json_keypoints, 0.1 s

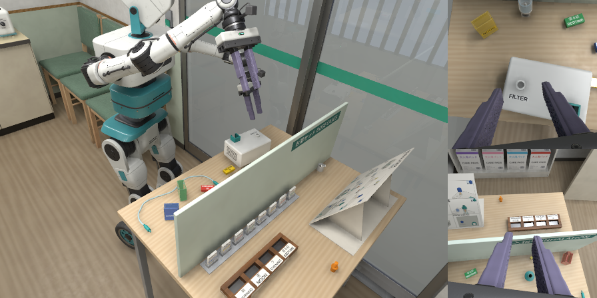R 658 -186 552, 53 -30 -79, -50 -87 0, 30. L 546 199 216, 36 -3 -93, -8 -100 0, 60. Base. Camera 973 -984 972, -35 71 -62, 88 48 5
{"right": {"points": [594.3, -150.2, 647.6, 670.1, -164.6, 552.2, 645.1, -207.9, 552.1]}, "left": {"points": [503.0, 202.4, 328.4, 542.8, 159.0, 216.4, 549.4, 238.8, 216.4]}, "base": [0.0, 0.0, 0.000]}

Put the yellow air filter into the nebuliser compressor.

{"right": {"points": [597.2, -148.8, 646.5, 672.6, -163.4, 550.9, 647.6, -206.7, 550.9]}, "left": {"points": [504.5, 203.6, 326.8, 543.8, 160.0, 214.8, 550.4, 239.8, 214.7]}, "base": [50.7, 1.4, 0.068]}
